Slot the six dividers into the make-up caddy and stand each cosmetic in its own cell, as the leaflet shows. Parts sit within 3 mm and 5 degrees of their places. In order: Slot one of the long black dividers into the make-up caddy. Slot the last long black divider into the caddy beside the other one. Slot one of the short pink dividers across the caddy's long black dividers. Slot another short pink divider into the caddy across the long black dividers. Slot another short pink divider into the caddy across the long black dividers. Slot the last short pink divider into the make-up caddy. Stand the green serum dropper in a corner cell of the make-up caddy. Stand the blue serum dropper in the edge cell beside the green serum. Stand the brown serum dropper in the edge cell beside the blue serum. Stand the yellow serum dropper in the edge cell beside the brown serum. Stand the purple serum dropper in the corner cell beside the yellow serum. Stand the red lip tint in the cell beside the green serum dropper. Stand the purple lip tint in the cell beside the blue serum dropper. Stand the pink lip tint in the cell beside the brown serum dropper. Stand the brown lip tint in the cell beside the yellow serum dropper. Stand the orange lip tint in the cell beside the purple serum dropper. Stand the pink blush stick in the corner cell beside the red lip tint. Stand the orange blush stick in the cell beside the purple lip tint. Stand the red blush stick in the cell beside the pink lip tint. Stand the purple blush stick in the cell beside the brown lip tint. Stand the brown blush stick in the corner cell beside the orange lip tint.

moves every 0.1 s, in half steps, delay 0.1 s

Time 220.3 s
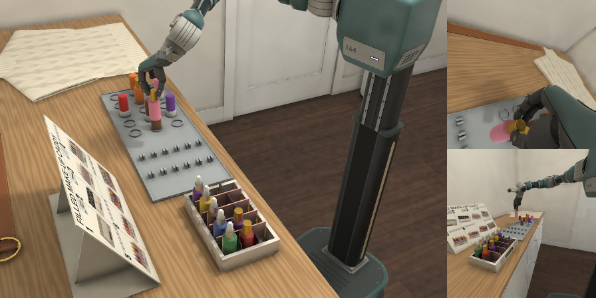C537 R454680552501600500408501540014t515532624i523562625m506560625r490542556l478542551e499618619

R568498401
R566498403
R566500403
R566500403
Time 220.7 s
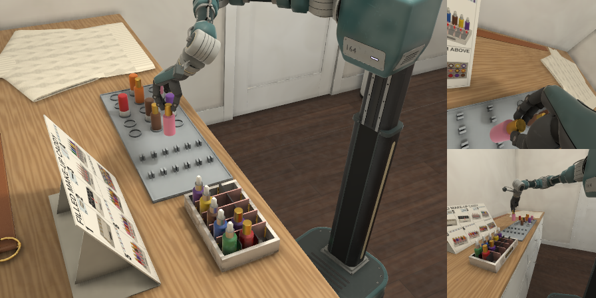C537 R467680532501600500408501540014t515532624i523562625m506560625r490542556l478542551e493620602

R568498403
R568498403
R566498403
R566498403
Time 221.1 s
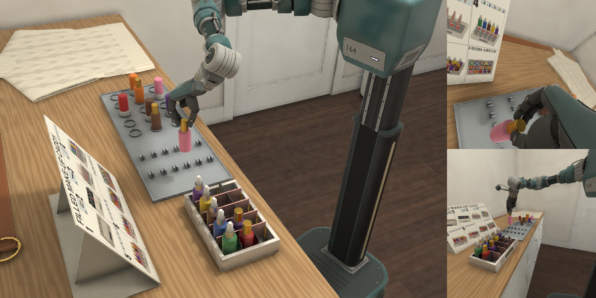C537 R479680512501600500408501540014t515532624i523562625m506560625r490542556l478542551e491624581

R568498403e508422378
R568500403
R562494403
R568506405
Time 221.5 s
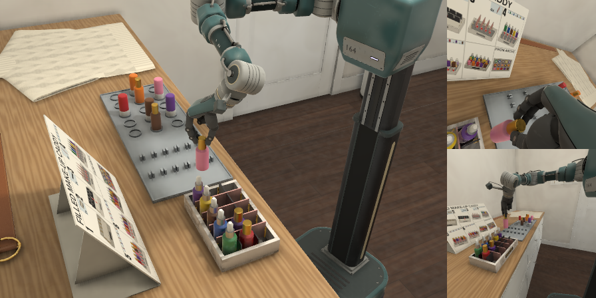C537 R492680492501600500408501540014t515532624i523562625m506560625r490542556l478542551e494616557

R563510407
R563522409
R555538423e549484409
R539552447
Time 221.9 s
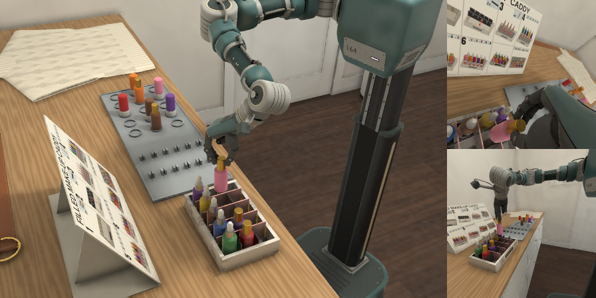C537 R505684473502600500409502540014t515532624i523562625m506560625r490542556l478542551e503618537

R518544472
hold
R502504500
R502498502
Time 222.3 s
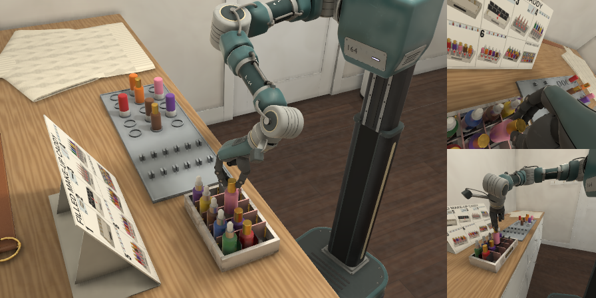C537 R508692468502600500409502540014t515532624i523562625m506560625r490542556l478542551e506619533

hold
hold
hold
R500498502
hold
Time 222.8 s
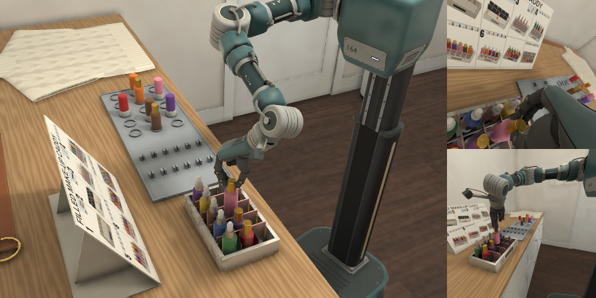C537 R508692468502600500409502540014t515532624i523562625m506560625r490542556l478542551e506619533

Rt500513496i500495499m499492497r500501500
hold
hold
R502502500
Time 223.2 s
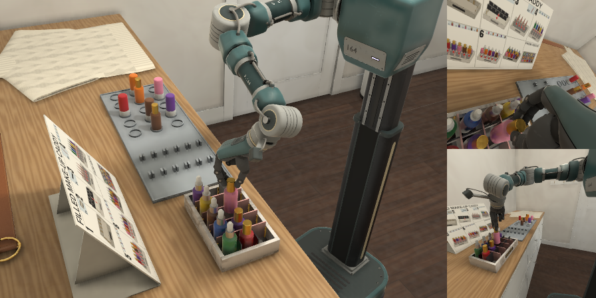C537 R508691468502600500408502540014t515532624i524562625m506560626r490543556l478542551e506619533

R502504500502500500500
R502512500
R502518500
R502528500
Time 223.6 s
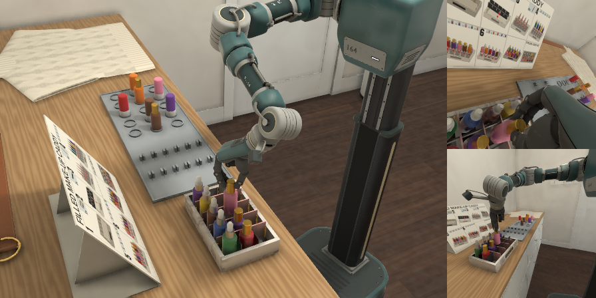C537 R507694468502600501409501540014t515532624i524562625m505560626r490543556l478542551e506620533

R502536500
R502544500
R502546500
R504540500e508522492
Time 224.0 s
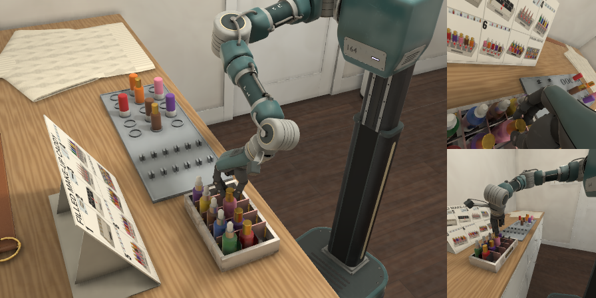C537 R507702468502600501409502540014t515532624i524562625m505560626r490543556l478542551e507626532

R504530500e506514494
R502518500e504510496
R502510500e504504494
R502504500e502500498
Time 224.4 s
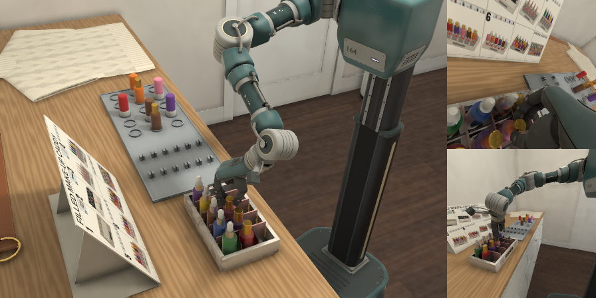C537 R507707468502600501409502540014t515532624i524561625m505560626r490543556l478542551e508627531

Re502502498
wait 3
R502502500t500507498i499497499m500496498
Rt501500500i500500501m500499500
Rt500499500i500501500m500501500
Rt500499500i500502500m500502500
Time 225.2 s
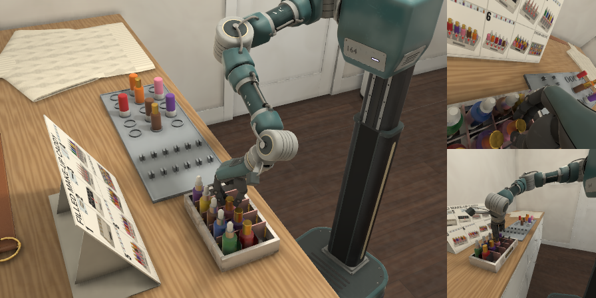C537 R507707468502600501409502540016t515530624i524562626m505560626r490543556l478542551e508628531

Rt500499500i500503500m500503500
R504500500t500498500i500503500m500503500
Rt500496500i500503500m500504500
Rt500497500
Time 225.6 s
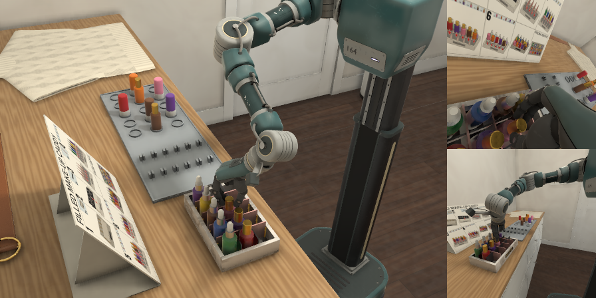C537 R507708468502600501409502540021t515528624i524565626m505564626r490543556l478542551e508628531

Rm500503500r500499501l500499501
Ri500501500r500500503
Rr500500504l501498505
Rm501501500r500499503l501499503
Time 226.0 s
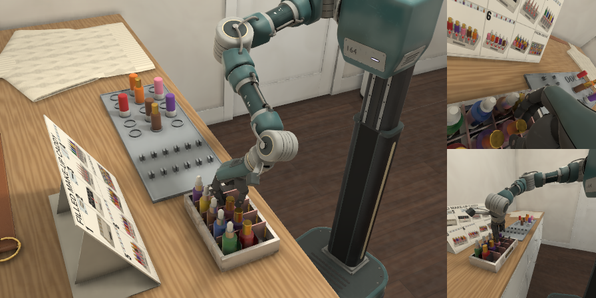C537 R507707468502600501409502540026t515526624i524567625m506567626r490543559l478541553e508628531

Rr500497504l501499506
Rr500498504
Ri499500500r500499505l500499504
R502494500r500500502l500500502
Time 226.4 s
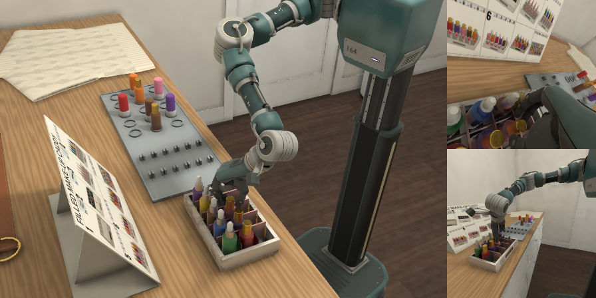C537 R507707468502600501409502540026t515526624i524567625m506568626r490540564l478539559e508628531

R502470500r500500502
R500444504
R488426528
R473428554e459452555
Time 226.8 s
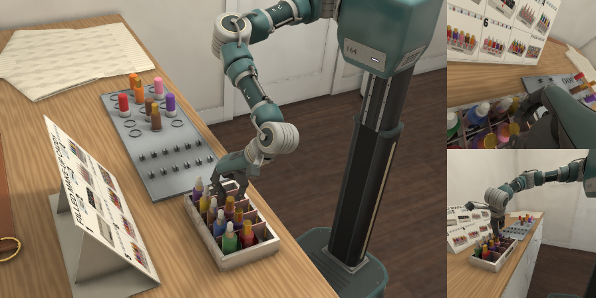C537 R506698470502600501408501540026t515526624i523567625m506568626r490540566l478539560e505623534

R457448579e451460579
R450472593e453470589
R446490601e454480597
R448496599e462486599
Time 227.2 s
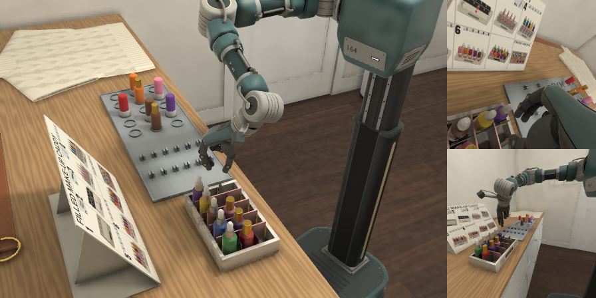C537 R496691488502600500408502540026t515526624i523567625m506568626r490540566l478539560e496616552

R448498599e470492602
R448498599e476490606
R448500601
R448500601
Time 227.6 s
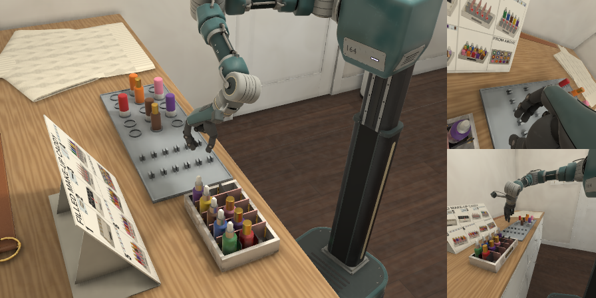C537 R485691508502600500408502540026t515526624i523567625m506568626r490540566l478539560e491614573

R448500599500500502500
R448498599
R448498601e512486606
R448498601e518484602
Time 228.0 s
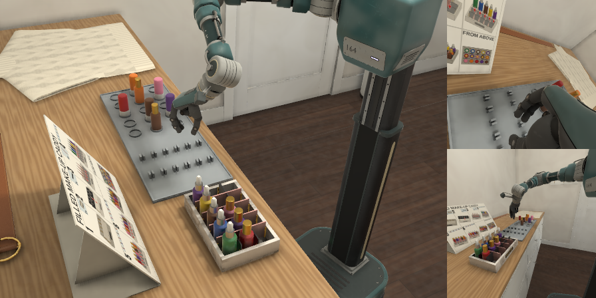C537 R474691529501600500408501540027t515526624i523567625m506568626r490540566l478539560e492612596

R448498599
R448498599
R448498601
R448498601
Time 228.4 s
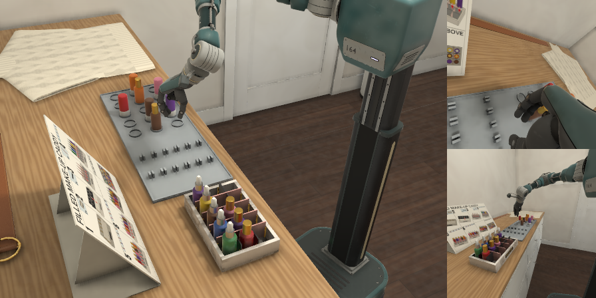C537 R464691549501600500408501540027t515526624i523567625m506568626r490540566l478539560e498612616

R448500601
R448502599
R450512599
R454524593i500501500
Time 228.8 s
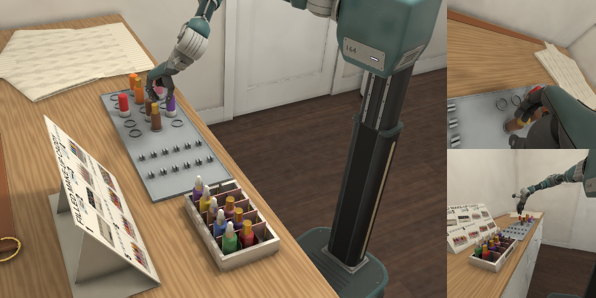C537 R453692570501600500408501540027t515526624i523567625m506568626r490540566l478539560e507614631

R467540571
R479546544498502502500
R492534518
hold
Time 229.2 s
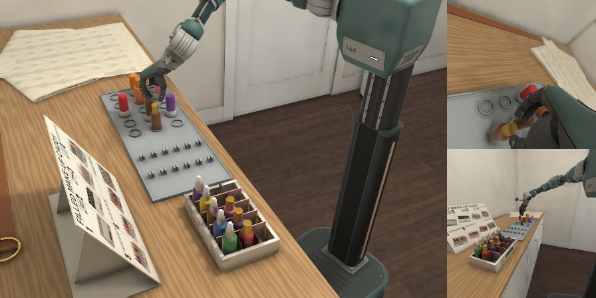C537 R447700580501600499409501541027t515526624i523568625m506568626r490540566l478539560e510616635

hold
R504496500500500500500
R504498500
hold
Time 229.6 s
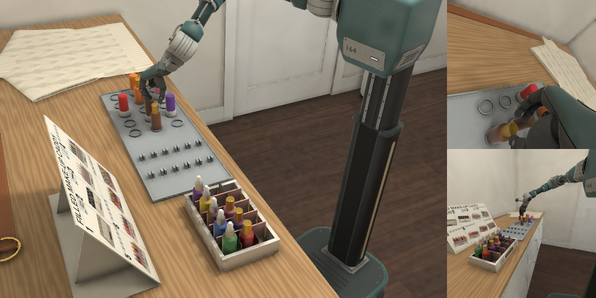C537 R447700580501600499409501541027t515526624i523568625m506568626r490540566l478539560e510616635

R504506498
R504516500
R504526500502498500500
R504528502
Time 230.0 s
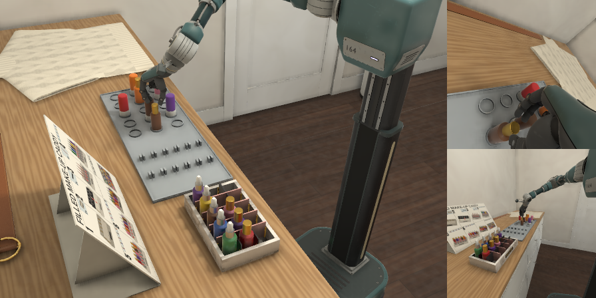C537 R447703580501600499409501540027t515526624i523568625m506568626r490540566l478539560e509617634

R504524500t500505500i500495500m500494500
R504516500
Rt500505500i500495500m500494500
Rt500504500i500494500m500494500
